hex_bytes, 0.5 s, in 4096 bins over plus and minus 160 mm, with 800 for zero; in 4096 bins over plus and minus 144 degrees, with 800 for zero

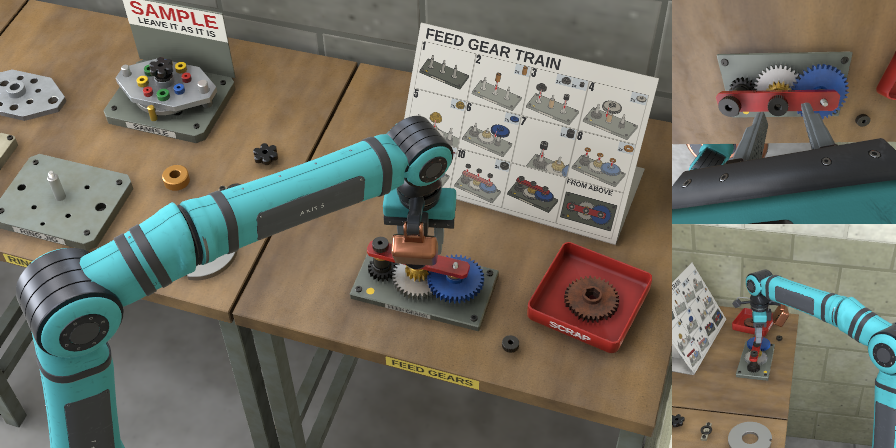R 24 1443 1148, 0 100 0, 99 0 -14, 44. Camera 1565, -6 77 64, 100 8 0

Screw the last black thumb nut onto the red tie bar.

51BB807EF7FE7FC53B98D
